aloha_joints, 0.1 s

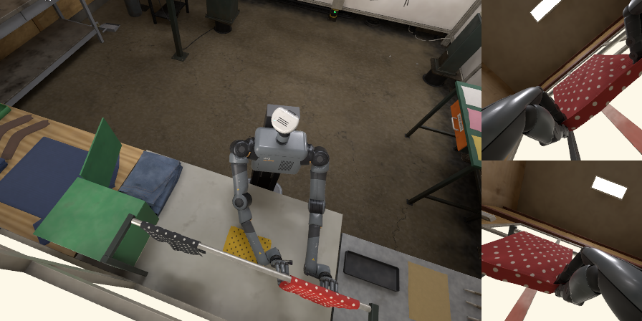R joints 55 4 -53 29 -114 -81 154, 719 53 1075, 94 8 34, -34 -3 94, 0, tips 15 41 123, 24 49 124, 6 51 125, -13 48 121. L joints 41 13 -10 40 17 69 7, 770 241 1066, 92 -22 34, 33 -8 -94, 0, tips 14 -39 124, 24 -49 125, 6 -48 125, -13 -48 121. Torso joints 644. Base. Camera 821 -205 2290, -52 0 -86, -9 100 5
[0.719, 0.230, -0.178, 0.690, 0.303, 1.197, 0.126, 0.00, 0.014, -0.039, 0.124, 0.024, -0.049, 0.125, 0.006, -0.048, 0.125, -0.013, -0.048, 0.121, 0.968, 0.068, -0.921, 0.513, -1.997, -1.406, 2.686, 0.00, 0.015, 0.041, 0.123, 0.024, 0.049, 0.124, 0.006, 0.051, 0.125, -0.013, 0.048, 0.121, 0.644, 0.000, 0.000, 0.000]

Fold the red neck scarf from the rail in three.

[0.712, 0.231, -0.176, 0.700, 0.301, 1.193, 0.126, 0.00, 0.023, -0.081, 0.100, 0.022, -0.024, 0.111, 0.006, -0.035, 0.117, -0.013, -0.047, 0.121, 0.966, 0.071, -0.921, 0.517, -1.996, -1.406, 2.685, 0.00, 0.023, 0.081, 0.100, 0.022, 0.025, 0.111, 0.006, 0.037, 0.117, -0.012, 0.048, 0.121, 0.644, 0.000, 0.000, 0.000]
